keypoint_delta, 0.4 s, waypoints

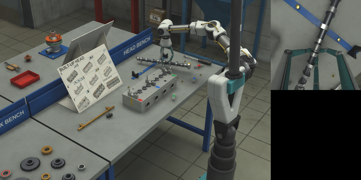R 194 1347 2422, 0 100 0, 53 0 85, 16, tips 0 -20 198, 12 7 198, -7 6 197. Base. Camera 1388, -1 54 84, 100 2 0

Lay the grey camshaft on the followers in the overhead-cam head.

R494425481517501481482501520t500533487i469474481m527479484 B500500500
